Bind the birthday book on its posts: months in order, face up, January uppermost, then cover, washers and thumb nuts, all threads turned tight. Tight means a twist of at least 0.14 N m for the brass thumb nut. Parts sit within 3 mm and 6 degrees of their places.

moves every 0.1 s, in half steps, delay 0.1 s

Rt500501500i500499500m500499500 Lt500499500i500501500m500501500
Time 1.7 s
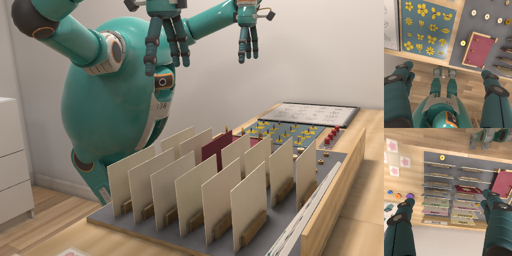C515 R486514439500600500535499594126t500425646i512574647m488574647e420488452 L541520546500600500466500406126t500575645i512426647m488426647e551480618

Rt500509500i500491500m500491500 L510502498t500495500i500505500m500505500
Rt500512500i500488500m500488500 L522502495500502500500i500505500m500505500
Rt500511500i500489500m500489500 L532504493t500495500i500505500m500505500
Rt500508499i500490499m500490499 L532504493500502500500t500496500i500504500m500504500
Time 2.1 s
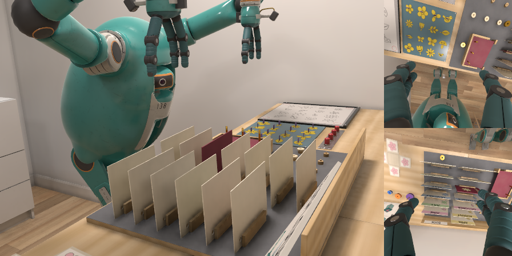C515 R486513439500600500535499594112t500435646i512563647m488563647e420488452 L544521546500600500465500406122t500570646i512431647m488431647e551480618

Rt500506500i500489500m500489500 L522502495t500496500i500505500m500505500
Rt500506500i500489500m500489500 L508500497i500504500m500504500
Rt500506500i500488500m500488500 Lt500497500i500504500m500504500
Rt500507500i500489500m500489500 L500500500t500497500i500504500m500504500
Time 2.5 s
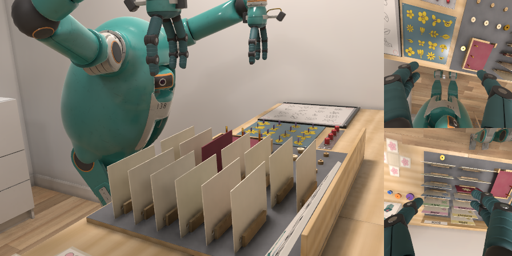C515 R486513439500600500535499594091t500443646i512551647m488551647e420488452 L548521545499600500464500407112t500566646i512437647m488437647e552481617

Rt500508500i500489500m500489500 Lt500497500i500504500m500504500
Rt500508500i500488500m500488500 Lt500497500i500504500m500504500
R500492500t500509500i500488500m500488500 L500492500t500497500i500504500m500504500
R497474501499500497500t500509500i500488500m500488500e489460510 L497474501499500497500t500497500i500504500m500504500e494484499
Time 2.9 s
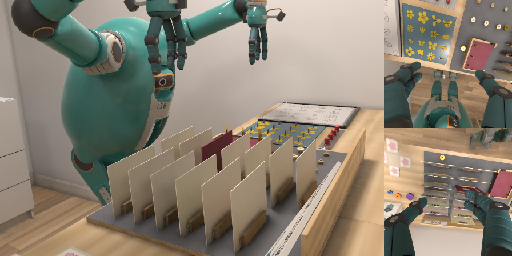C515 R487513439500600500535499594068t500452646i512537647m488537647e420488452 L548521545500600500464500407104t500562646i512441647m488441647e552481617

R495454502t500509500i500488500m500488500e474410528 L495452502t500497500i500504500m500504500e485466499
R492442503499500497500t500511500i500487500m500487500e467360551 L495438502497500496500t500497500i500504500m500504500e476452500
R493446501t500512500i500487500m500487500e476348566 L496446503499500497500t500497500i500504500m500504500e473454501
R496452498t500512500i500494500m500494500e495358568 L500454500t500497500i500504500m500504500e470454499
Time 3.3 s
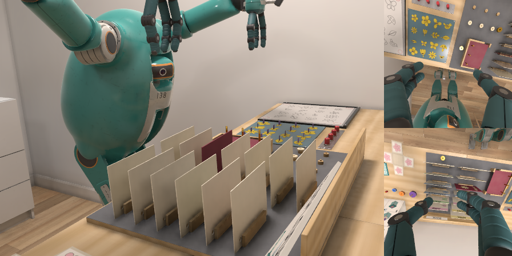C515 R485502439502600500535500594042t500464646i512523647m488523647e416469459 L547509545502600499464500407095t500558646i512446647m488446647e548474617

R501472498t500513500i500494500m500494500e511384561 L503474499501500503500t500496500i500504500m500504500e468464498
R506492496501500503500t500513500e525412549 L506496496503500504500t500496500i500505500m500505500e470480497
R509508495t500503499i500496499m500496499e528454529 L508510497503500504500t500496500i500505500m500505500
R506512496501500503500t500509496i500491497m500491497 L505514498501500503500t500496500i500505500m500505500
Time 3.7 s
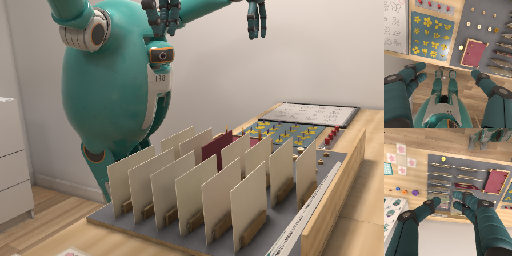C515 R486496439501600500535500594020t500479646i512516647m488516647e418442472 L547504545501600500464500407086t500554646i512451647m488451647e541466616

Rt500503499i500499499m500499499 L503508499t500496500i500505500m500505500
Rt500509498i500495498m500495498 Lt500496500i500505500m500505500
Rt500512496i500492497m500492497 Lt500496500i500505500m500505500
Rt500514494i500490496m500490496 Lt500496500i500505500m500505500
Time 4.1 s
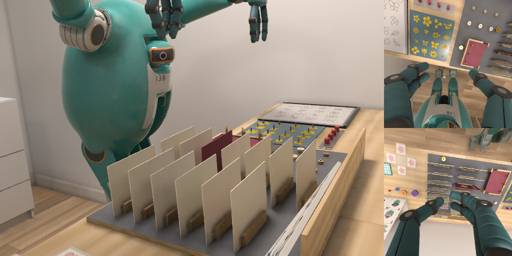C515 R487498439500600500535500594008t500486644i512511645m488511645e420441474 L548506545500600500464500407076t500550646i512456647m488456647e541467616

Rt500496502i500504502m500504502 L500498500t500496500i500505500m500505500
R500500500t500491505i500509504m500509504 Lt500496500i500505500m500505500 B499497503
Lt500496500i500505500m500505500 B497493507
Lt500496500i500505500m500505500 B495488512
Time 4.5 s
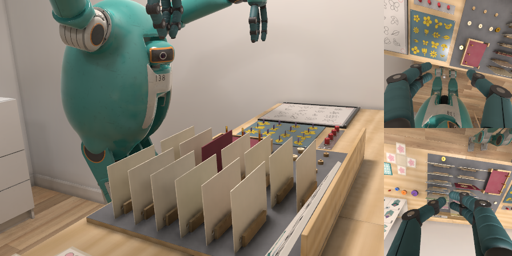C515 R487498439500600500534500594009t500486644i512512646m488512646e420441473 L548506545500600500465500406066t500545646i512462647m488462647e541467616

Ri500502500m500502500 Lt500495500i500505500m500505500 B494483516
Lt500495500i500505500m500505500 B493478521
Lt500495500i500505500m500505500 B491474525
Lt500495500i500505500m500505500 B490471528
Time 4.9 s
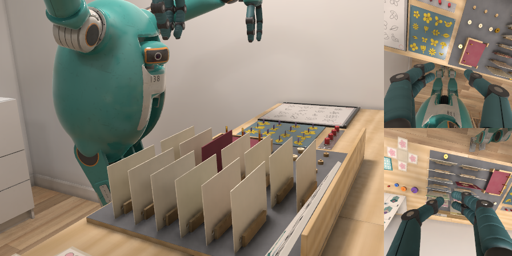C515 R490498434500600500528500596014t500484645i512515646m488515646e421441464 L544506544500600500471500404054t500539646i512468647m488468647e532467615

Lt500495500i500505500m500505500 B489469530
Lt500495500i500505500m500505500 B488466532
Lt500495500i500505500m500505500 B488464534
Lt500494500i500505500m500505500 B488463535
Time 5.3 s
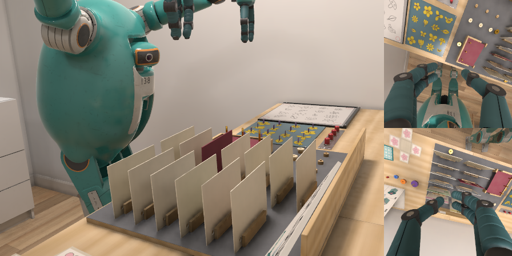C515 R495498428500600500520500598014t500484645i512515646m488515646e423441454 L539505543500600500479500402043t500534646i512473647m488473647e523467613

Lt500494500i500505500m500505500 B488463536
Lt500494500i500505500m500505500 B488464536
Lt500494500i500505500m500505500 B488465535
Lt500494500i500505500m500505500 B488466533
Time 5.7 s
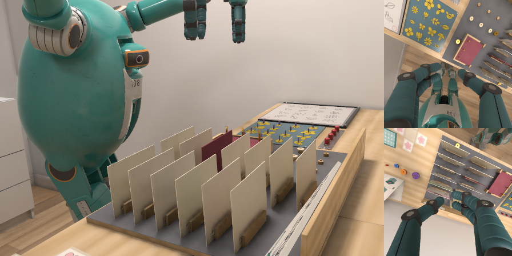C515 R502498422500600500509500600014t500484645i512515646m488515646e428441439 L533505540500600500490500400031t500527646i512479647m488479647e509467608

Lt500494500i500506500m500506500 B489468530
Lt500494500i500506500m500506500 B490472527
Lt500494500i500506500m500506500 B491475524
Lt500494500i500506500m500506500 B493479521
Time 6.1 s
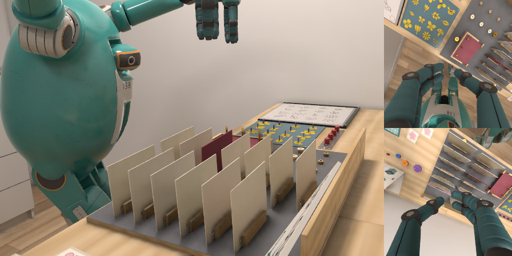C515 R508498416500600500499500600014t500484645i512515646m488515646e434441425 L528505537500600500500500400015t500519646i512486647m488486647e496467602

Lt500494500i500506500m500506500 B494483517
Lt500494500i500506500m500506500 B495487512
Lt500494500i500506500m500506500 B497492507
Lt500494500i500505500m500505500
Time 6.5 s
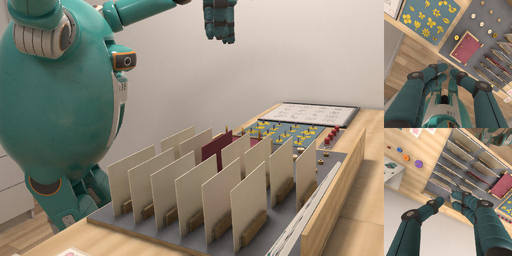C515 R511498414500600501495499600014t500484645i512515646m488515646e436441420 L525505535500600500504500400002t500511646i512493647m488493647e491467599

Lt500494500
Lt500495498i500504498m500504498
Lt500490495i500508496m500508496
Lt500486492i500511494m500511494
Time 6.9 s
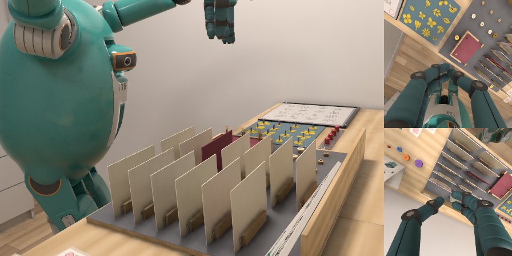C515 R511498415500600500495500600014t500484645i512515646m488515646e436441420 L526506536500600500504500400000t500506645i512496646m488496646e491467599

Lt500485492i500512494m500512494
Lt500493497i500506498m500506498
Lt500500501i500501500m500501500
Lt500501500i500500501m500500501
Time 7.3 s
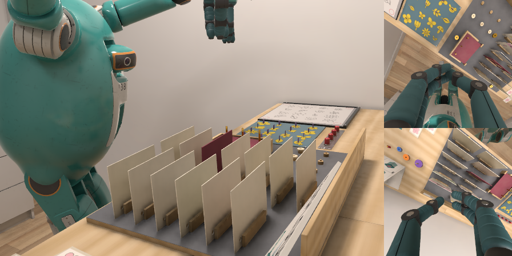C515 R511498414500600500495500600014t500484645i512515646m488515646e436441420 L526505536500600500504500400000t500505645i512497646m488497646e491467599

hold
Li500500499m500500499
E501501
Lt500498499i500501499m500501499 E514510
E538528
Lt500498500 E560545
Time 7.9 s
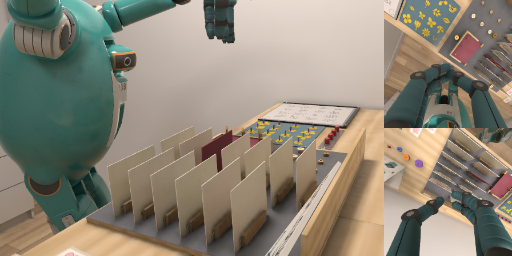C515 R511498414500600500495500600014t500484645i512515646m488515646e436441420 L526505536500600500504500400000t500506644i512497646m488497646e491467599

E566550
E550538
hold
hold
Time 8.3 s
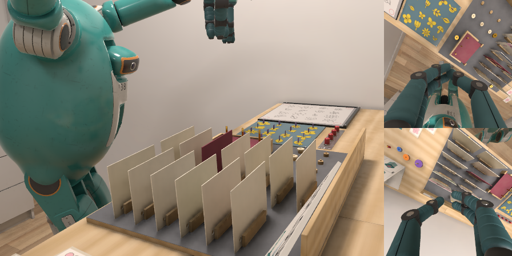C515 R511498414500600500495500600014t500484645i512515646m488515646e436441420 L526505536500600500504500400000t500505645i512497646m488497646e491467599

hold
hold
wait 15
R501502502
R503506507504500498500
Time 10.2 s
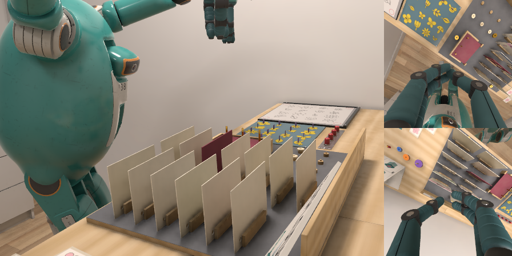C515 R511498414500600500495500600014t500484645i512515646m488515646e436441420 L526505536500600500504500400000t500505645i512497646m488497646e491467599

R506510517510500498500
R511518528516500497500
R514524540520500495500e504508494
R516526550525500493500e501508493
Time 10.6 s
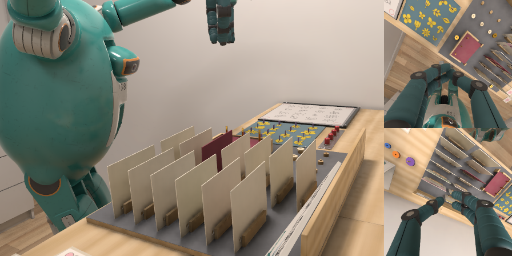C515 R513501419502600509495491599014t500484645i512515646m488515646e437442419 L526505536500600500504500400000t500505645i512497646m488497646e491467599

R518526560531502490500e501514487
R521526570537504490500e502518484
R523524575542506490500e503522481
R524520581546510490500e504526479
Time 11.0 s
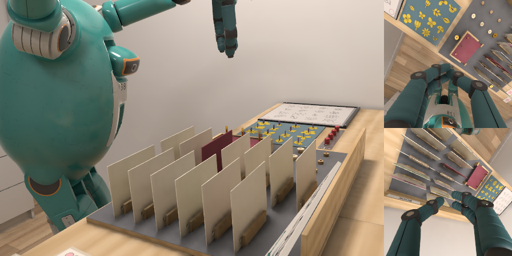C515 R517506434509594533495467594014t500484645i512515646m488515646e437445417 L526505536500600500504500400000t500505645i512497646m488497646e491467599

R524512583551516492500e501528478
R526504582556522492500e498530477
R529494579557526494500e496532476
R531486569560532497500e495534474
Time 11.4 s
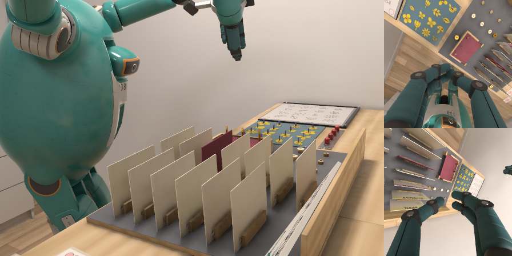C515 R523508453521574564504434575014t500484645i512515646m488515646e438450412 L526506536500600500504500400000t500505645i512497646m488497646e491467599

R532482556560538501500e493534475
R534480542560542506500
R539484524560546510500
R545480502557550509500
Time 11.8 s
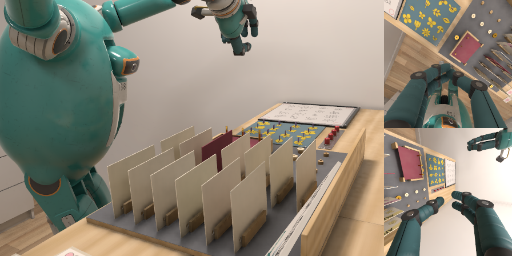C515 R531503465541541581523409534014t500484645i512515646m488515646e436457407 L526506536500600500504500400000t500505645i512497646m488497646e491467599

R548478476551554506500
R547482453546558504500
R537494437538558507500
R526512427531556515500
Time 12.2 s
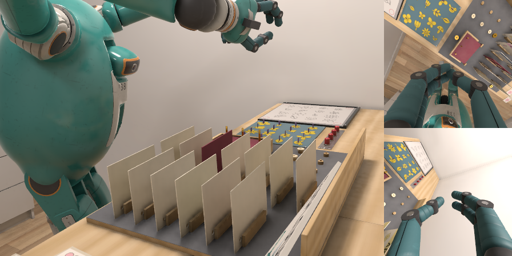C515 R542498457572515568532406487014t500484645i512515646m488515646e432467401 L526505536500600500504500400000t500505645i512497646m488497646e491467599

R512530424526552523500e459550477
R493546431525546531500e456548480
R475562441523538536500e455546483
R461570456521530541500e457546487
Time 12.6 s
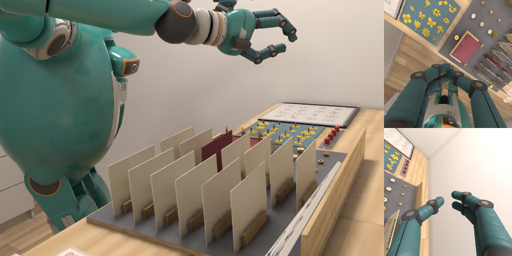C515 R544507441589520540538419456014t500484645i512515646m488515646e423477396 L526506536500600500504500400000t500505645i512497646m488497646e491467599

R448570473520522544500e456542489
R436574489519512546500e457538493
R428564506518504545500e456532496
R421560520520498544500
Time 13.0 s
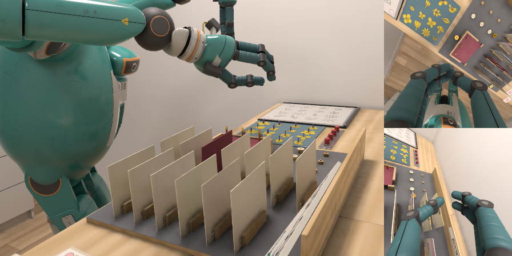C515 R531523436584544533554442439014t500484645i512515646m488515646e413487394 L526505536500600500504500400000t500505645i512497646m488497646e491467599

R419546530520492539500
R419534534517488534500
R421524538518484531500e463520501
R425516538517482528500e470516502
